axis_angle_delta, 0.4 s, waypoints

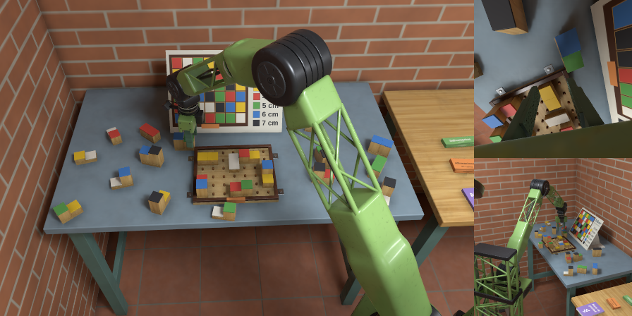R 891 -117 90, 0 0 -100, 53 -85 0, 49. Base. Camera 173 526 1074, 42 -52 -75, -77 -63 1

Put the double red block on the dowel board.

position: 16.7 2.5 -1.1; rotation: 0.01 0.00 -1.00 28.4; gripper: 5.0
base: 0.0 0.0 0.0
